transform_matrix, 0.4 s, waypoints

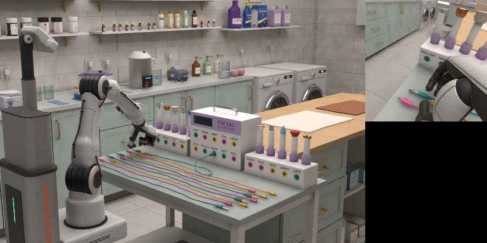R 623 349 36, -3 42 -91, 100 9 1, 14, tips 24 42 155, 24 92 157, 9 61 105, -14 57 94, -31 56 85. Base. Camera -1011 -1597 746, 69 69 -22, 70 -71 0
matrix: -0.084 0.996 -0.028 0.623 0.904 0.088 0.417 0.349 0.418 0.010 -0.908 0.036; gripper: 0.014; thumb: 0.024 0.042 0.155; index: 0.024 0.092 0.157; middle: 0.009 0.061 0.105; ring: -0.014 0.057 0.094; little: -0.031 0.056 0.085
base: 0.000 0.000 0.000

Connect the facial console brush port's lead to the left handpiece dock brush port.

matrix: -0.083 0.996 -0.028 0.643 0.904 0.087 0.418 0.351 0.419 0.009 -0.908 0.008; gripper: 0.007; thumb: 0.024 0.045 0.154; index: 0.025 0.087 0.156; middle: 0.009 0.062 0.105; ring: -0.014 0.057 0.093; little: -0.030 0.056 0.085
